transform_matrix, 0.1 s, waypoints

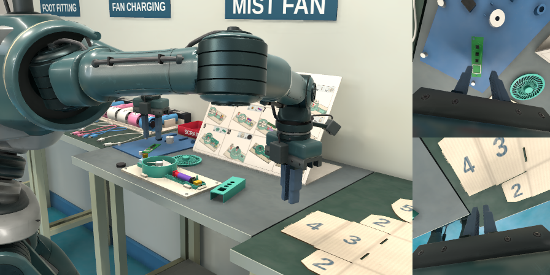R 439 -339 99, 0 0 -100, 3 -100 0, 10. L 433 351 59, 0 0 -100, 56 -83 0, 37. Base. Camera -109 -980 452, 47 84 -27, 87 -49 0
right matrix: 1.000 0.030 0.001 0.439 0.030 -1.000 0.001 -0.339 0.001 -0.001 -1.000 0.099; gripper: 0.010
left matrix: 0.831 0.556 0.003 0.433 0.556 -0.831 -0.001 0.351 0.001 0.002 -1.000 0.059; gripper: 0.037
base: 0.000 0.000 0.000

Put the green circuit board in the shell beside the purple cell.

right matrix: 1.000 0.025 0.006 0.439 0.025 -1.000 0.002 -0.339 0.006 -0.002 -1.000 0.098
left matrix: 0.752 0.660 0.003 0.435 0.660 -0.752 -0.001 0.366 0.001 0.002 -1.000 0.043
